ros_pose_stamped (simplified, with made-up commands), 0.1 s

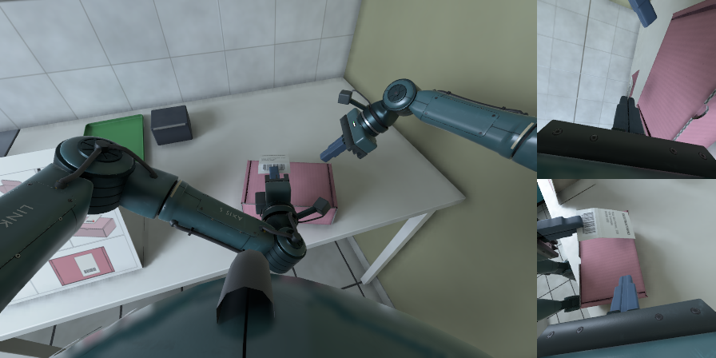R 552 -180 958, 6 60 -80, 99 -11 0, 0. L 494 -43 967, 99 -1 -16, -16 -2 -99, 0. Base. Head -4 49. Camera 107 -5 1397, 65 -4 -76, -6 -100 0
right_pose: {position: {x: 0.5517, y: -0.1802, z: 0.9576}, orientation: {x: -0.706, y: -0.633, z: -0.236, w: 0.212}}
right_gripper: {position: 0.0000}
left_pose: {position: {x: 0.4940, y: -0.0430, z: 0.9673}, orientation: {x: -0.541, y: 0.535, z: -0.464, w: 0.453}}
left_gripper: {position: 0.0000}
base: {forward: 0.0000, left: 0.0000, turn_left: 0.000}
head: {pan: -0.064, tilt: 0.860}

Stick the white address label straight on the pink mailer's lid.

right_pose: {position: {x: 0.5517, y: -0.1801, z: 0.9575}, orientation: {x: -0.706, y: -0.633, z: -0.236, w: 0.212}}
left_pose: {position: {x: 0.4673, y: -0.0829, z: 0.9551}, orientation: {x: -0.528, y: 0.540, z: -0.477, w: 0.450}}
base: {forward: 0.0001, left: 0.0002, turn_left: 0.000}
head: {pan: -0.064, tilt: 0.858}
